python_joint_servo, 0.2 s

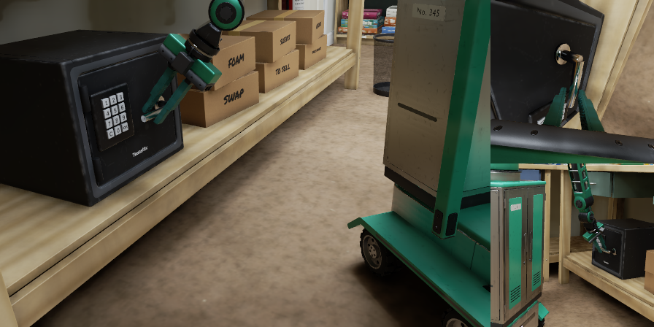R joints -70 85 -1 79 1 -24 110, 530 668 372, 23 59 -77, -56 -57 -60, 26. Camera -451 770 678, 87 -27 -41, -31 -95 -3
arm.servo_j([-1.229, 1.484, -0.021, 1.386, 0.018, -0.419, 1.927])
arm.gripper.move(0.026)

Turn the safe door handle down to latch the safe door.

arm.servo_j([-1.226, 1.500, -0.019, 1.358, 0.016, -0.410, 1.923])
arm.gripper.move(0.013)
